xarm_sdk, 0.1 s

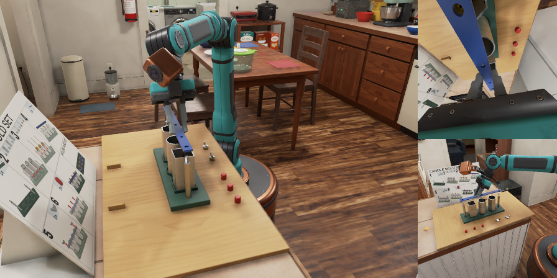R 776 -170 176, 52 14 -84, -27 96 0, 22. Base. Camera 1549 -106 537, -89 1 -45, 2 100 -1
arm.set_servo_cartesian([775.8, -170.4, 176.2, 179.9, 32.6, -164.5])
arm.set_gripper_position(167)
base.move(0.0, 0.0, 0.0)

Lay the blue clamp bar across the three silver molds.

arm.set_servo_cartesian([776.5, -171.2, 173.7, 179.9, 32.5, -164.5])
arm.set_gripper_position(7)
base.move(0.2, 0.0, 0.0)
